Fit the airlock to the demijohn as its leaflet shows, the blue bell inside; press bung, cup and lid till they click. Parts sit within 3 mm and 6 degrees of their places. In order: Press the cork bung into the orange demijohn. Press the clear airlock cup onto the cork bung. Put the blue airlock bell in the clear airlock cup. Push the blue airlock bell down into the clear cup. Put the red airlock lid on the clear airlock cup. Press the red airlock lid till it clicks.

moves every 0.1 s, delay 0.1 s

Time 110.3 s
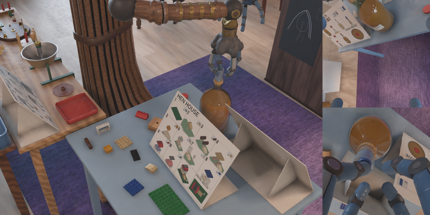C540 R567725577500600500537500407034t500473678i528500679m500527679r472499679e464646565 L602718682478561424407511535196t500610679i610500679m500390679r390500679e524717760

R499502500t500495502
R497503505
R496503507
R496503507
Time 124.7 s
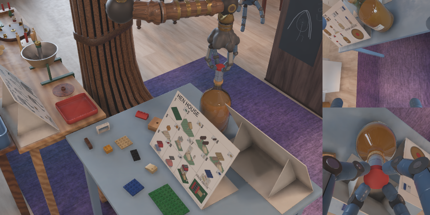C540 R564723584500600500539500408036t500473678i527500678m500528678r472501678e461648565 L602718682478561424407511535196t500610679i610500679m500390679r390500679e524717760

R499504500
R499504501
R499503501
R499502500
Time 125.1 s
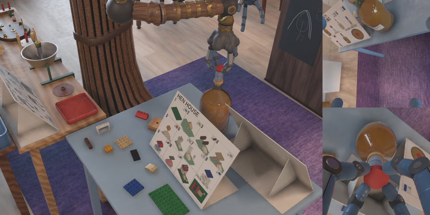C540 R564725584500600500540500408036t500473678i527500678m500528678r472501678e461649566 L602718682478561424407511535196t500610679i610500679m500390679r390500679e524717760

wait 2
Rt500514493i480500489m501479488r521501489
Rt500505498i493500497m500492497r507500497
Rt500499500i501500500m500501500r499500500
Rt500499500i501500500m500501500r499500500
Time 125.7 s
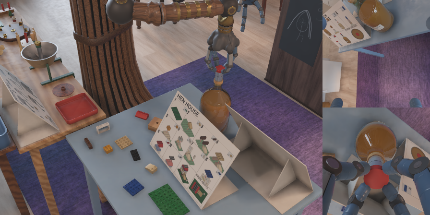C540 R564725584500600500539500408038t500472678i528500678m500529678r471500678e461649565 L602718682478561424407511535196t500610679i610500679m500390679r390500679e524717760

Rt500499500i501500500m500501500r499500500
Rt500498500i501500500m500502500r498500500
Rt500497499i502500499m500503499r497500499
Ri502500499
Ri503500500m500502500r499500500
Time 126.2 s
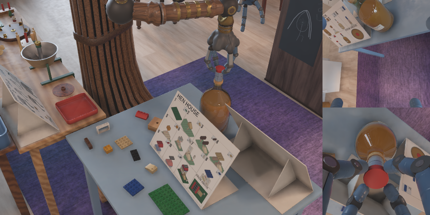C540 R564725584500600500539500408045t500468678i531500678m500532678r468500678e461649565 L602718682478561424407511535196t500610679i610500679m500390679r390500679e524717760

Rt500499501r499500501
R499499501t500499501i502500501m500501501
R499490501t500499501
R499482501t500502500i499500500m500498500r502500500
R498483500t500505500i496500500m500495500r504500500
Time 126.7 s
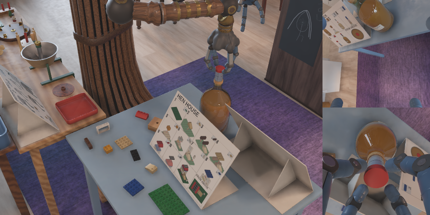C540 R564722584501600500539500408048t500466679i533500679m500534679r466500679e461648565 L602718682478561424407511535196t500610679i610500679m500390679r390500679e524717760

R498489500500500501500r504500500
R499494500t500505500i496500500m500496500r504500500
Rt500505500i496500500m500495500r505500500e504494500
Ri496500500m500495500r505500500
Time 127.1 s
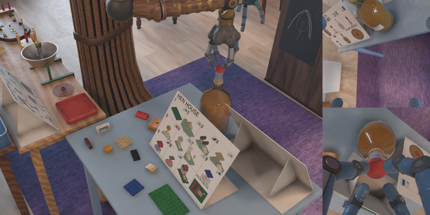C540 R564718584500600500539500408037t500473679i529500679m500529679r471500679e461646564 L602718682478561424407511535196t500610679i610500679m500390679r390500679e524717760

Rt500502499i497500499m500497499r503500499
Rt500508496i487500494m500488494r512500494
Rt500504500i496500500m500496500r504500500
hold
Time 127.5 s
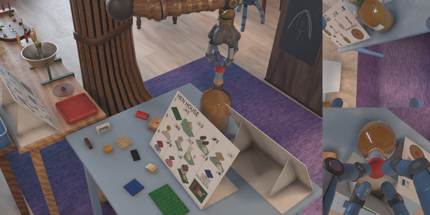C540 R564718584500600500539500408026t500477677i523500677m500523677r477500677e461646564 L602718682478561424407511535196t500610679i610500679m500390679r390500679e524717760

Rt500500502i501500503m500501503r499500503
Rt500503501i497500501m500497501r503500501
Ri496500500
Rt500506497i490500495m500490495r510500495
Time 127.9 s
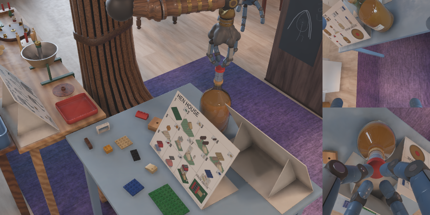C540 R564718584500600500539500408019t500481679i520500679m500520679r480500679e461646564 L602718682478561424407511535196t500610679i610500679m500390679r390500679e524717760

R499501501t500501500i498500500m500499500r502500500
R499506501t500499501m500501501
R499510500
R499508500
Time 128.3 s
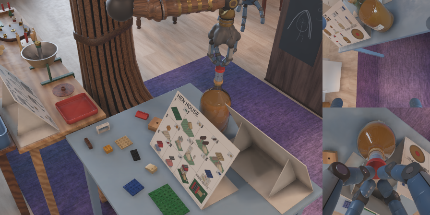C540 R564720584500600500539500408015t500483679i517500678m500517678r483500679e462647565 L602718682478561424407511535196t500610679i610500679m500390679r390500679e524717760

hold
hold
hold
R498501501
R499503501
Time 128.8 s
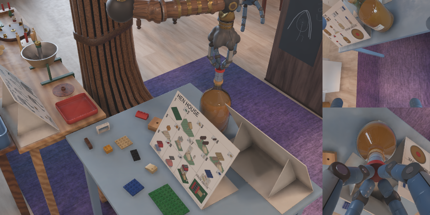C540 R564721584500600500539500408015t500482679i517500679m500517679r483500679e461647565 L602718682478561424407511535196t500610679i610500679m500390679r390500679e524717760

R499504501
R499505501
R499505500
R499505500
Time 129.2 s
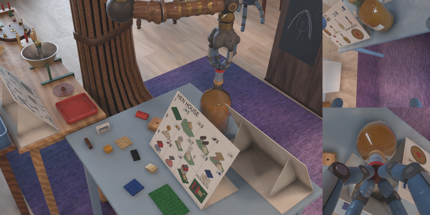C540 R564722584500600500539500408015t500483679i517500679m500517679r483500679e461648565 L602718682478561424407511535196t500610679i610500679m500390679r390500679e524717760

R499507500r499499500
R499509500
R499510500
R499512500t500499500
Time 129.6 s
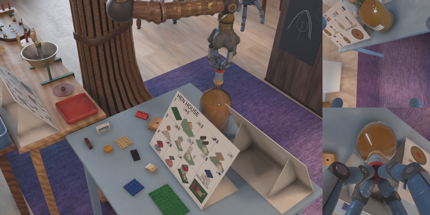C540 R564722584500600500540500408015t500483679i517500679m500517678r483500678e462648566 L602718682478561424407511535196t500610679i610500679m500390679r390500679e524717760

R499514499
R500501500500500500500i501500501
R499501500m501501501
hold
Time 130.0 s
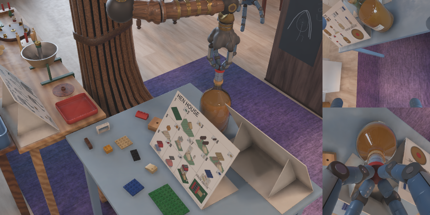C540 R565722584500600500540500408016t500482679i518500679m500518679r482500679e462649566 L602718682478561424407511535196t500610679i610500679m500390679r390500679e524717760

hold
Ri501501500
hold
hold
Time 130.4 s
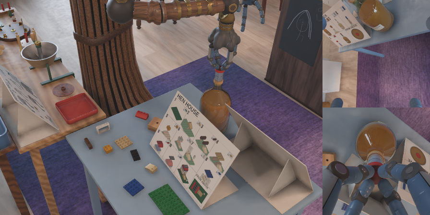C540 R565722584500600500540500408016t500482679i518500679m500518679r482499679e461649565 L602718682478561424407511535196t500610679i610500679m500390679r390500679e524717760

R498496500
R498488500m499501500
R499488500m499500500
hold
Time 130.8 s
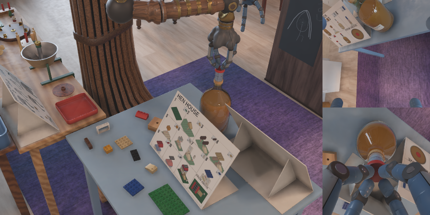C540 R564720584500600500540500408017t500482679i518500679m501518679r482499679e461648565 L602718682478561424407511535196t500610679i610500679m500390679r390500679e524717760

hold
hold
R498494501499500499500t500498500i502500500m500502500r498501500
R498486500498500496500t500493500i507500500m500507500r492501500
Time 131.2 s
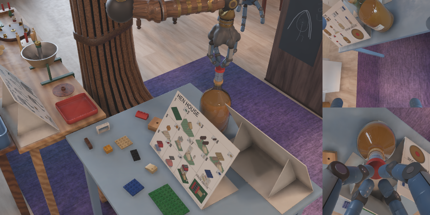C540 R564718584501600500540499408017t500481679i519500679m500518679r482500679e461647565 L602718682478561424407511535196t500610679i610500679m500390679r390500679e524717760

R496478499496500492500t500488500i513500500m500513500r487500500e486490491
R494473498493499488500t500484500i516500500m500517500r483500500e478489488
R491472496491499485500t500483500i518500500m500518500r482500500e470493487
R487476493491499484500t500483500i519500500m500519500r482500500e465498488
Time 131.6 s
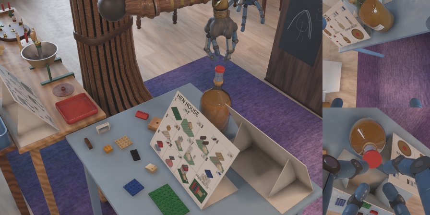C540 R563708583514599492540487409046t500467679i532500678m500532679r468500678e454644561 L602718682478561424407511535196t500610679i610500679m500390679r390500679e523717760

R484482490490499484500t500484500i518500500m500517500r483500500e460502490
R482487488489499484500e458505493
R481490487489500485500e458508496
R480491487488500485500e458508498
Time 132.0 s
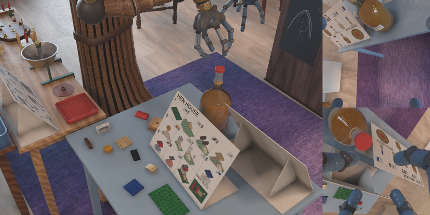C540 R557700578537590477535463414083t500448679i551500678m500551679r449500678e436645557 L602718682478561424407511535196t500610679i610500679m500390679r390500679e524717760

R479491486487500486500
R478492485487500487500
R478492485488500488500
R478492485488501489500e463507505
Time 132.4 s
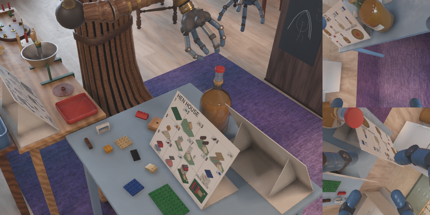C540 R549695570555574461525442423085t500448679i553500678m500552679r448500678e417650557 L602718682478561424407511535196t500610679i610500679m500390679r390500679e524717760

R482494488490501493500
R488496492494501496500
R494499496
R498500499499500499500
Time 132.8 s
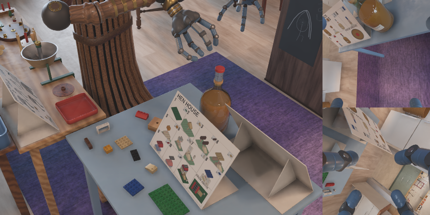C540 R542692565561564453518431430085t500448679i553500678m500552679r448500678e403653559 L602718682478561424407511535196t500610679i610500679m500390679r390500679e524717760

R500501501499500500500
hold
hold
hold
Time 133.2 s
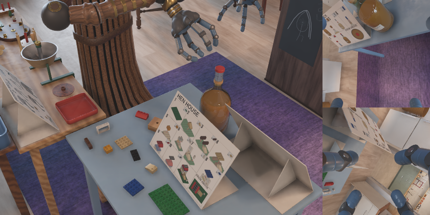C540 R543692565561563452518430430085t500448679i553500678m500552679r448500678e403653559 L602718682478561424407511535196t500610679i610500679m500390679r390500679e524717760

hold
hold
R499500501
hold
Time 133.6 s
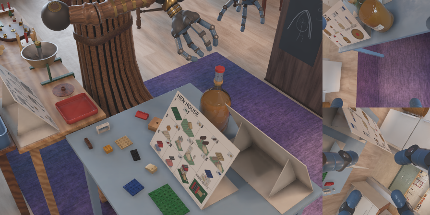C540 R542692565561563452518430430085t500448679i553500678m500552679r448500678e403653559 L602718682478561424407511535196t500610679i610500679m500390679r390500679e524717760

hold
hold
hold
hold
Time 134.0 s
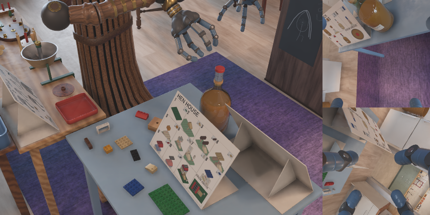C540 R542692565561563452518430430085t500448679i553500678m500552679r448500678e403653559 L602718682478561424407511535196t500610679i610500679m500390679r390500679e524717760

done
